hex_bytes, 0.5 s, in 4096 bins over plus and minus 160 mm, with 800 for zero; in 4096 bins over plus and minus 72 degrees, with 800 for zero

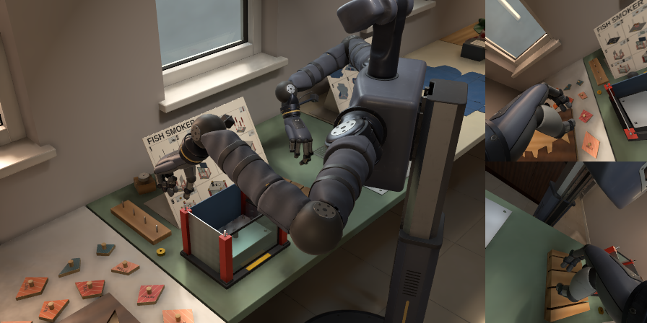R 179 936 1534, -6 100 -6, 42 -3 -91, 32, tips 15 23 124, 24 70 126, 6 70 125, -10 40 66, -21 39 59. L -158 730 1049, 1 100 0, 86 -1 -51, 22, tips 15 -28 124, 24 -66 125, 7 -66 125, -10 -40 66, -22 -39 60. Base. Camera 1062, -1 53 85, 100 1 0

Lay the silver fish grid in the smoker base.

DD947790781882987CAA8800800800800800800800800800800800800800800800800800800800800800C41800800800800800800800800800800800800800800800800800800
